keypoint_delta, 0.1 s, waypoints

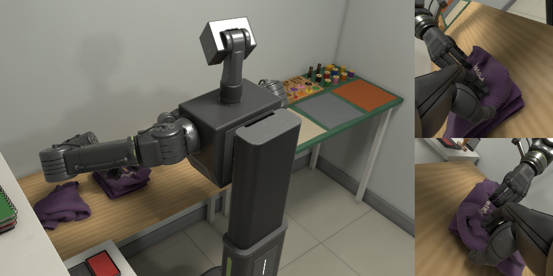R -216 1124 1331, -12 99 -9, -80 -15 -58, 45, tips 13 11 104, 17 68 105, 3 68 105, -10 68 102, -23 71 92. L -322 1110 1240, -10 99 -8, -80 -13 -59, 24, tips 13 -21 104, 18 -57 105, 4 -58 105, -11 -58 102, -24 -59 92. Base. Camera 1181, 2 59 81, 100 -3 0

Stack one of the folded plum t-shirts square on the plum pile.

R502501501493499495504500504t500505500i500498500m500499500r500497500l500496500 L502501502504500503497499498t500500500i500500500m500499499r500499500l500500500 B500500500
